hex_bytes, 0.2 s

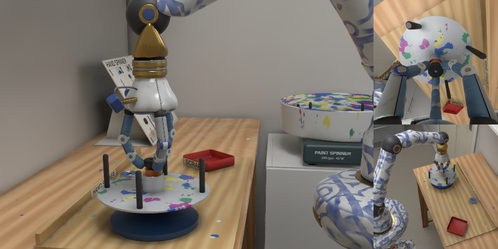R -64 225 782, 0 100 -1, -43 1 90, 26, tips 0 -21 146, 19 9 146, -18 10 146. Camera 351, 0 20 98, 100 2 0

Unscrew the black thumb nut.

8017F77F38087F22BAECD80080080080581480D7EC80A807
